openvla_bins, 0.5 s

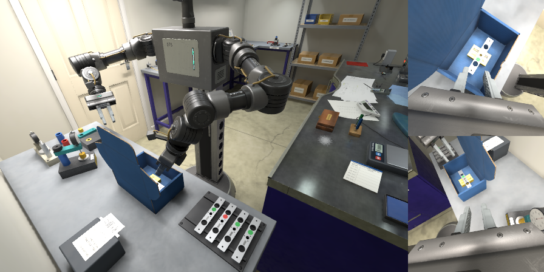R -408 -66 815, 41 91 -10, -84 33 -44, 24. L -150 115 676, -48 63 61, 29 -54 79, 34. Base. Camera 597, -3 -83 -56

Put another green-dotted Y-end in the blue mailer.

128 128 128 128 128 128 56 176 140 105 125 66 86 78 128 128 128
